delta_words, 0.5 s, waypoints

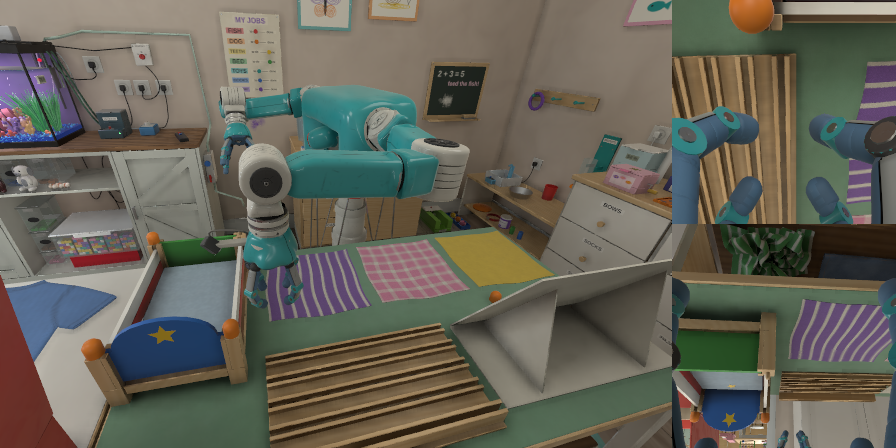R -283 321 912, 17 83 -53, 85 -40 -35, 126, tips 0 -73 123, 72 0 123, 0 72 123, -72 0 123. L -96 364 397, -1 100 0, -85 -1 53, 43, tips 0 28 123, 28 0 123, 0 -28 123, -28 0 123. Base. Camera 546, 1 50 87, 100 -3 0

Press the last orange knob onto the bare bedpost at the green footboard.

R right 1 L up 1i500500500m500500500r499500499 B439500500
